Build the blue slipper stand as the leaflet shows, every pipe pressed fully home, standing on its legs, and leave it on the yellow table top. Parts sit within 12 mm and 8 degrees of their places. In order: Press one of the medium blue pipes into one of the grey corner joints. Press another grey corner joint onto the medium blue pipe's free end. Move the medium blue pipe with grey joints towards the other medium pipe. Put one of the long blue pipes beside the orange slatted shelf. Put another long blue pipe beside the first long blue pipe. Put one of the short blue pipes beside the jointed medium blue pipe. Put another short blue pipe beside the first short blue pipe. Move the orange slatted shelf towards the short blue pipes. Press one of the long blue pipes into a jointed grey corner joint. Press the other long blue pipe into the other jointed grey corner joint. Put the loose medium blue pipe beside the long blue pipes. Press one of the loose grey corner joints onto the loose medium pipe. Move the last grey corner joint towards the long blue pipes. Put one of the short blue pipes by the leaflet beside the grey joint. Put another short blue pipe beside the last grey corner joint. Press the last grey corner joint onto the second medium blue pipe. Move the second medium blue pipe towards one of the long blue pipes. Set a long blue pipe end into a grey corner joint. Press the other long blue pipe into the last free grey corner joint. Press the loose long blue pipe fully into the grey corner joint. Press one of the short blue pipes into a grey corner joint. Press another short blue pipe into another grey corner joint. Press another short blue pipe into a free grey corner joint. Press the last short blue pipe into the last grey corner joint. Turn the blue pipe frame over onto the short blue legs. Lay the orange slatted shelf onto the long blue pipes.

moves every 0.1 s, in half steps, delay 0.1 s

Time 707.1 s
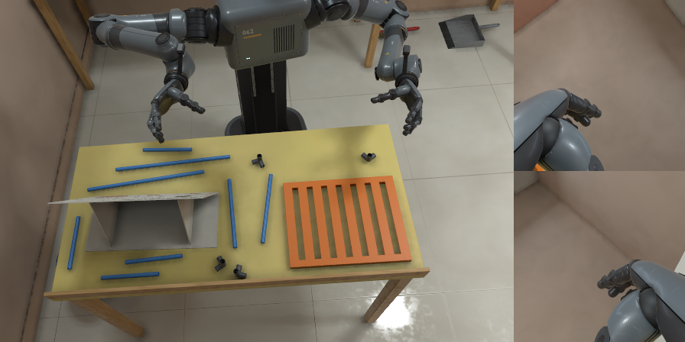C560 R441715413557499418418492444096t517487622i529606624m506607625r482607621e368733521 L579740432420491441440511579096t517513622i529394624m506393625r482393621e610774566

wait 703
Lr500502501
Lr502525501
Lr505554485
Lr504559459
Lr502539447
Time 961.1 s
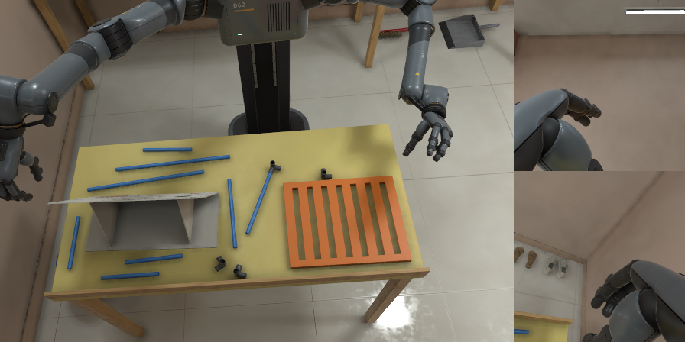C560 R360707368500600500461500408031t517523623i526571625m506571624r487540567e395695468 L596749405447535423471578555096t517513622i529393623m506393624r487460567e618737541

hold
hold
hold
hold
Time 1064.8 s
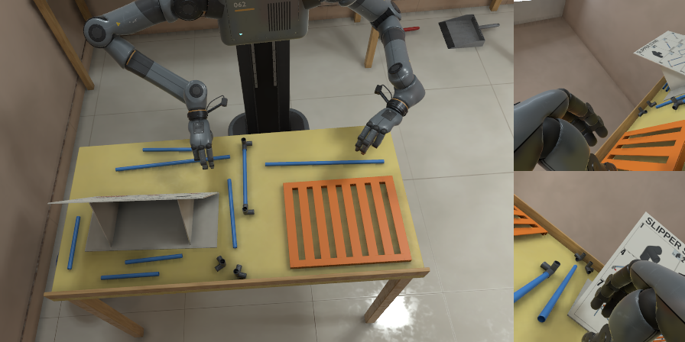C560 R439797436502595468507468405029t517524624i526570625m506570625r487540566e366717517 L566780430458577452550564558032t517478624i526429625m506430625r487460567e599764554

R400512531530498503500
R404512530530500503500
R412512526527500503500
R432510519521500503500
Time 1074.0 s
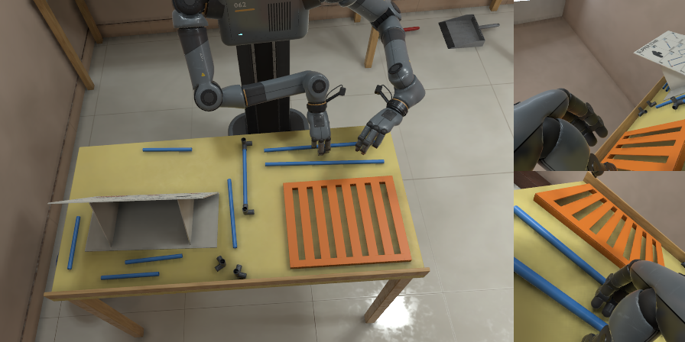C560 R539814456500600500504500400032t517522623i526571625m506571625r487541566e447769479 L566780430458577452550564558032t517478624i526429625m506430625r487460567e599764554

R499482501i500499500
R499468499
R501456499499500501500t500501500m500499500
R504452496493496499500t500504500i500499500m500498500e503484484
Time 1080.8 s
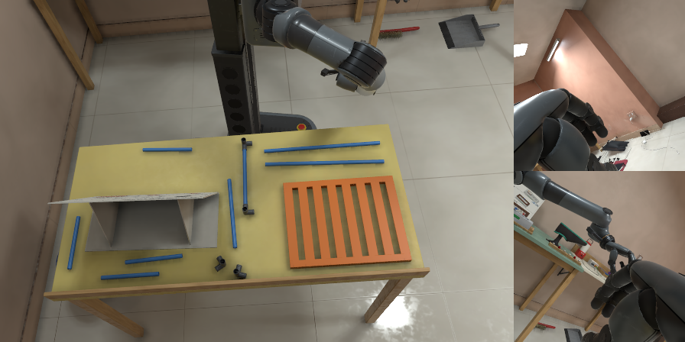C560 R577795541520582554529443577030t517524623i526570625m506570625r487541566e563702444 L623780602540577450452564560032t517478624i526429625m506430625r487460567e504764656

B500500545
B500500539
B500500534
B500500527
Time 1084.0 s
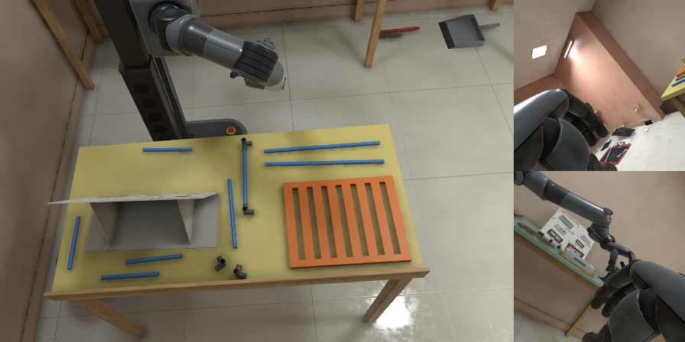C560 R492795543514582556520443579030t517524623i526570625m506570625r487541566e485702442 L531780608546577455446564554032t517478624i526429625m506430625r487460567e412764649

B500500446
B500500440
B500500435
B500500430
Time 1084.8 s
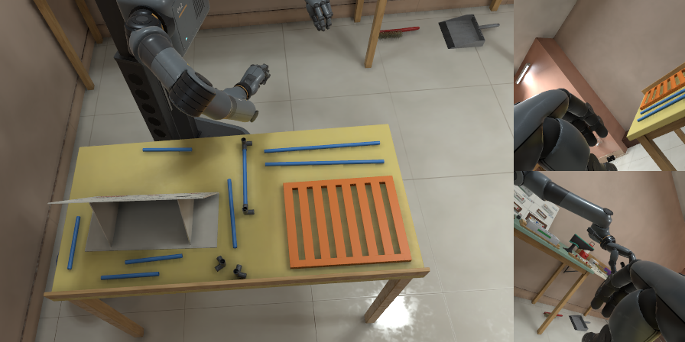C560 R486795510534582546549443566030t517524623i526570625m506570625r487541566e439702420 L547780555525577441471564571032t517478624i526429625m506430625r487460567e454764639

B500500415
B500500415
B500500416
B500500419
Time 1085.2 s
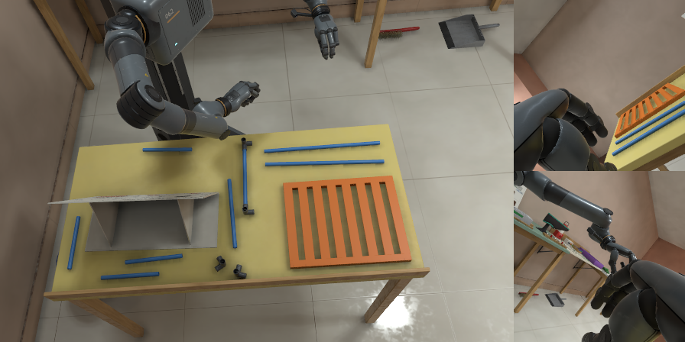C560 R475795491545582536564443551030t517524623i526570625m506570625r487541566e408702416 L546780520509577436489564576032t517478624i526429625m506430625r487460567e476764624

B500500422
B500500425
B500500429
B500500434
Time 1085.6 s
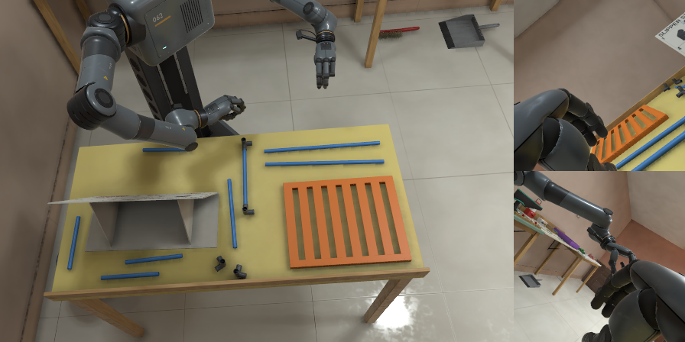C560 R462795477552582525574443535030t517524623i526570625m506570625r487541566e379702419 L537780489494577436507564576032t517478624i526429625m506430625r487460567e493764607

L501500501 B500500440
B500500447
B500500454
B500500461
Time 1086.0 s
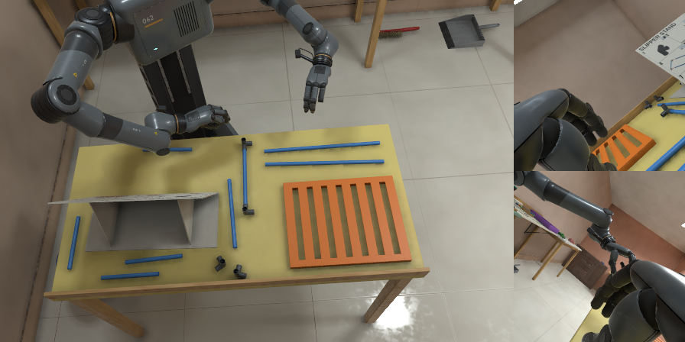C560 R449795469555582515579443522030t517524623i526570625m506570625r487541566e359702425 L526780467483577438520564574032t517478624i526429625m506430625r487460567e502764592

R501500501 B500500468
L500500503 B500500477
B500500486
L503500503
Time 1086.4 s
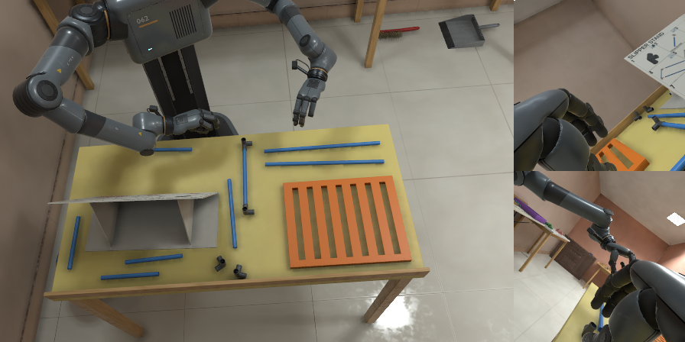C560 R443795465556582511581443515030t517524623i526570625m506570625r487541566e351702429 L519780457478577440527564572032t517478624i526429625m506430625r487460567e505764585

hold
hold
hold
hold
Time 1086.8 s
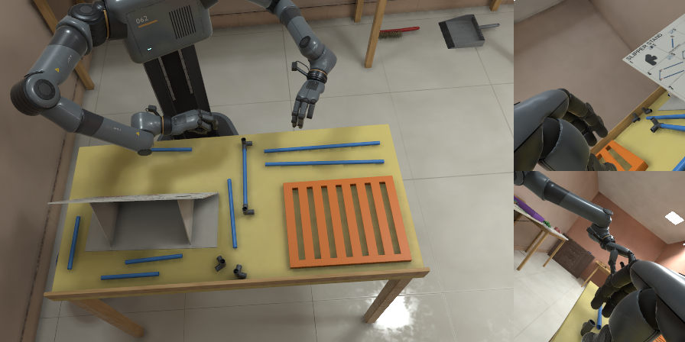C560 R443795465556582510581443514030t517524623i526570625m506570625r487541566e350702429 L519780457478577440527564572032t517478624i526429625m506430625r487460567e505764584

hold
R503498500
R508494500499502499500
R520488499497504495500
R530482497495506493500
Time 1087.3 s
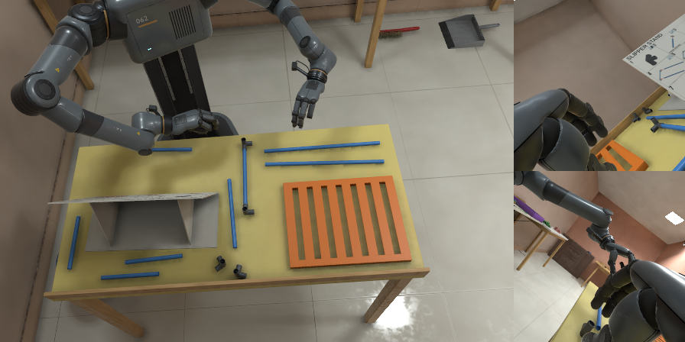C560 R444794465557582509580442514030t517524623i526570625m506570625r487541566e350703429 L519780457478577440527564572032t517478624i526429625m506430625r487460567e505764584

R538476496495508493500e508506497
R548468494495510490500e514510496
R556464491492512488500e512514495 L500500500
R559458488491516489500e508520497
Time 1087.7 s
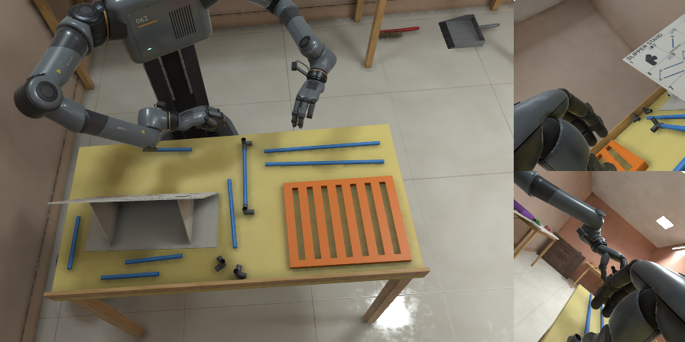C560 R454788464562578502577438511030t517524623i526570625m506570625r487541566e353705428 L519780457478577440527564572032t517478624i526429625m506430625r487460567e505764584

R561454485491518489500e510526498
R563452481491518492500e508524497
R562452478491520495500e511528497
R561450477490522496500e513532498
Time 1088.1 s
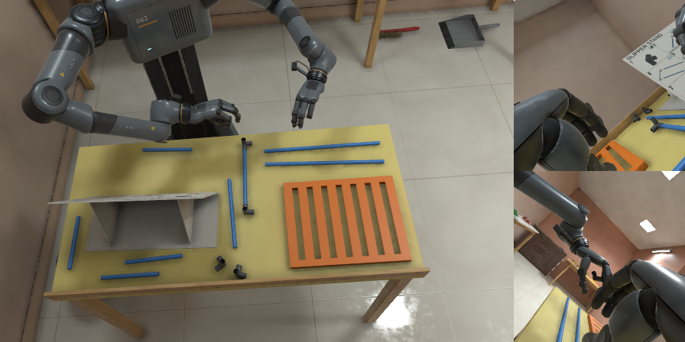C560 R467778459566574489575434506030t517524623i526570625m506570625r487541566e355710428 L519780457478577440527564572032t517478624i526429625m506430625r487460567e506764584

R555454474492522500500e514534499
R549456472493520505500e511530499
R542462474495518509500e513534501
R538468478496516513500e514540502 L500500500
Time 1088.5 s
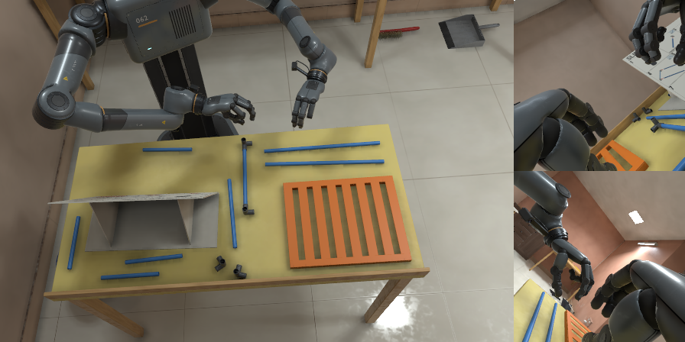C560 R479769453562575475577436498030t517524623i526570625m506570625r487541566e358716427 L519780457478577440527564572032t517478624i526429625m506430625r487460567e505764584

R532476483498512517500e511538502
R523482486501506520500e510534504
R517486493503502521500e509538505
R511490502504496522500e510538506
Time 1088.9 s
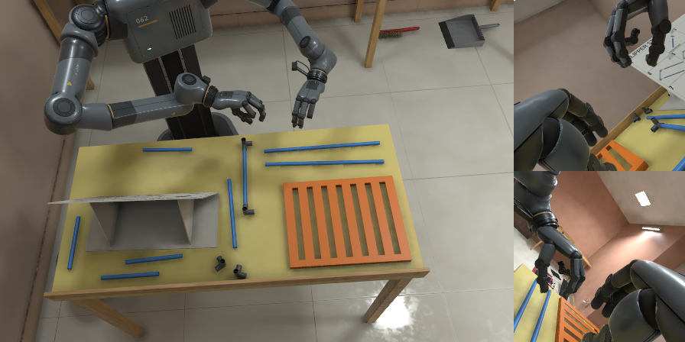C560 R485765449549583471585447493030t517524623i526570625m506570625r487541566e360724428 L519780457478577440527564572032t517478624i526429625m506430625r487460567e505764584

R508494509507490522500e510532506
R504494517508486521500e507532507
R501494523508480518500e506534508
R499492528508476515500e508532509
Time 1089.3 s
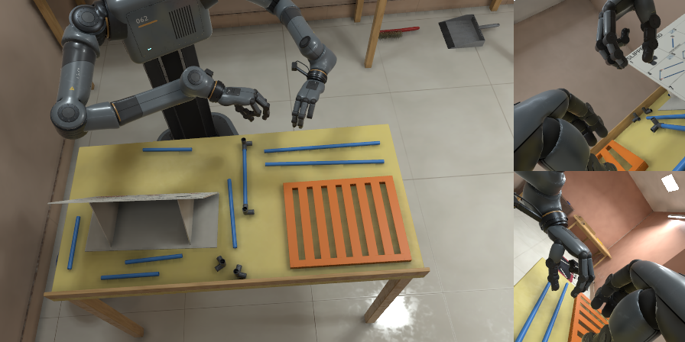C560 R486764453537591480593462498030t517524623i526570625m506570625r487541566e362731430 L519780457478577440527564572032t517478624i526429625m506430625r487460567e506764584

R496492531508476512500e506528508
R495490533508476509500e506524508
R495488533507474507500e506522508
R493486532507476504500e503520508
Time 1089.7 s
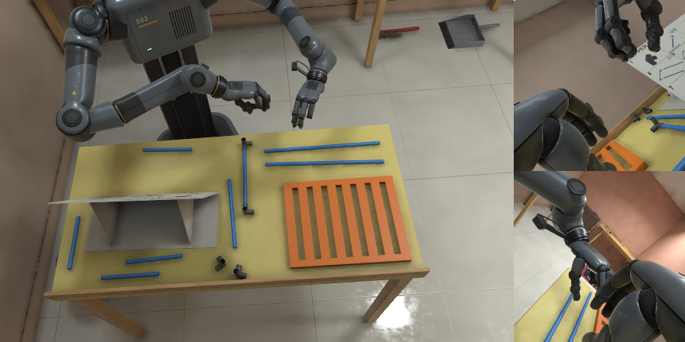C560 R485762460531595492595470513030t517524623i526570625m506570625r487541566e363736431 L519780457478577440527564572032t517478624i526429625m506430625r487460567e505764584

R493488529506478503500e502518507
R494488524506482500500e503514505
R494490522506484500500e502510504
R497490516503488500500e503508503
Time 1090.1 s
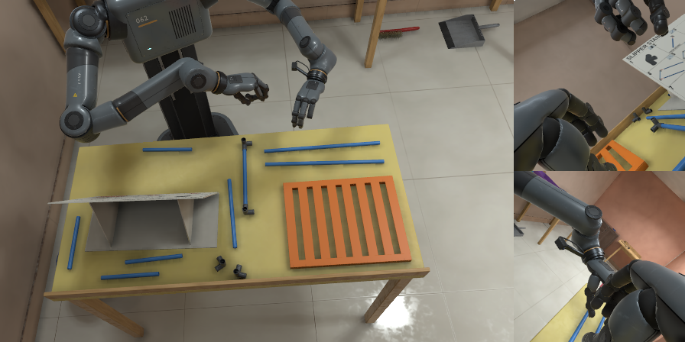C560 R484760466530595501592470526030t517524623i526570625m506570625r487541566e363740433 L519780457478577440527564572032t517478624i526429625m506430625r487460567e505764584

R498494511503492500500
hold
hold
hold
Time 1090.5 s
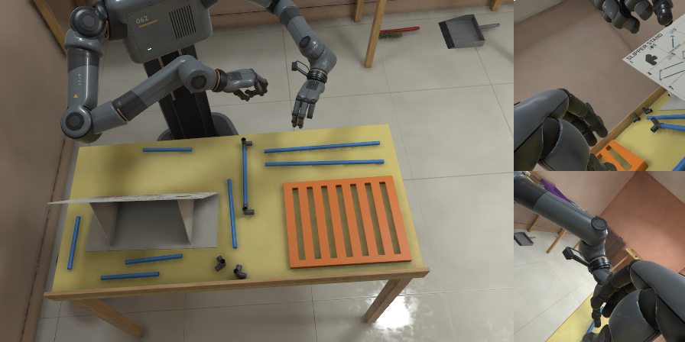C560 R483759468530595504590470531030t517524623i526570625m506570625r487541566e364740433 L519780457478577440527564572032t517478624i526429625m506430625r487460567e505764584

R491502498501496499500
R480504495503492497500
R463508494504486493500
R447514490506478490500
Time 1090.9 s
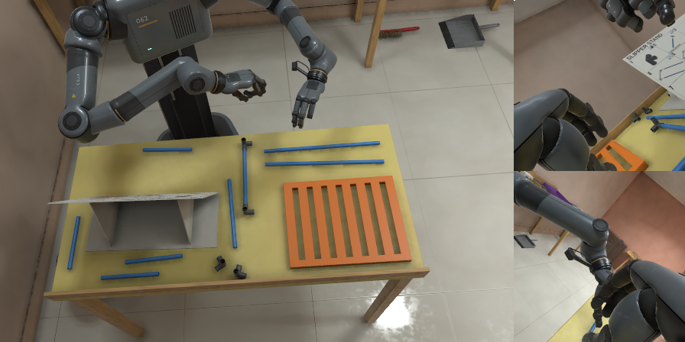C560 R481759468532595507588468534030t517524623i526570625m506570625r487541566e358739433 L519780457478577440527564572032t517478624i526429625m506430625r487460567e505764584

R433520485509472490500
R425524482511468488500
R424524483511468488500
R424522486511466488500
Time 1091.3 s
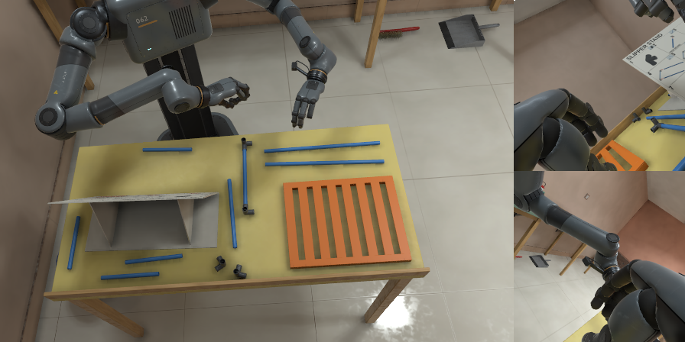C560 R466764465537591520576458549030t517524623i526570625m506570625r487541566e341736436 L519780457478577440527564572032t517478624i526429625m506430625r487460567e505764584

R424522486511466488500
R424524483511466488500
R425526484508466491500
R428528487503466494500
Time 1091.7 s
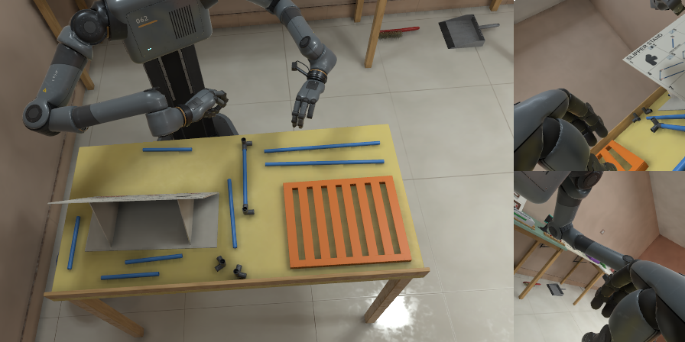C560 R450768463539585536558447562030t517524623i526570625m506570625r487541566e332742443 L519780457478577440527564572032t517478624i526429625m506430625r487460567e505764584

R431536490494468500500
R436542491488470505500
R439544491481472510500
R439546494475474513500e487476496
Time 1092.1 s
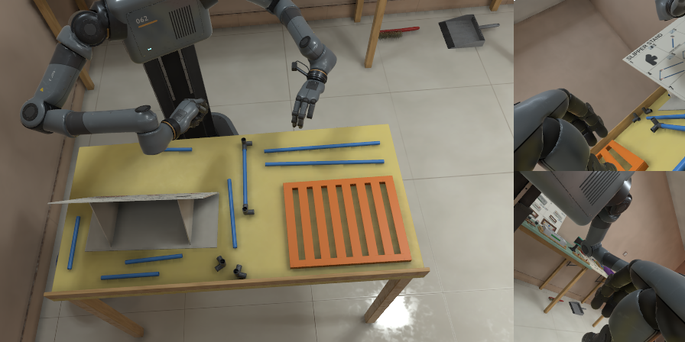C560 R435776461530587539543451576030t517524623i526570625m506570625r487541566e329742445 L519780457478577440527564572032t517478624i526429625m506430625r487460567e505764584

R440546495474474514500
R440546495474474514500
R442546493474474511500
R442548493474474511500
